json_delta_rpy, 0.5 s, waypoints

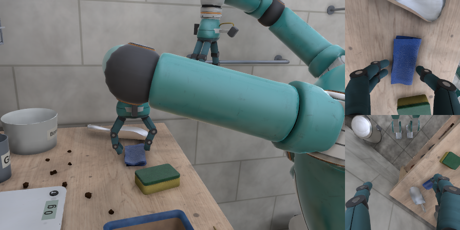R 436 -52 238, 0 0 -100, 0 100 0, 126, tips 0 -75 146, 12 74 147, -12 74 147. L 556 141 38, 0 0 -100, -73 -68 0, 59, tips 0 38 147, 12 -36 148, -12 -39 148. Camera 99 727 380, 47 -82 -32, -86 -51 4

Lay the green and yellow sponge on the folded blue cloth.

{"right": {"position": {"x": 0.0, "y": -0.1, "z": 0.0}}, "left": {"position": {"x": -6.1, "y": 8.8, "z": 48.6}, "rotation": {"roll": -0.1, "pitch": -0.1, "yaw": -11.2}, "grip": 0.65, "thumb": {"thumb_x": 0.0, "thumb_y": 12.8, "thumb_z": -1.6}, "index": {"index_x": 0.0, "index_y": -13.0, "index_z": -1.8}, "middle": {"middle_x": 0.0, "middle_y": -10.0, "middle_z": -1.1}}}
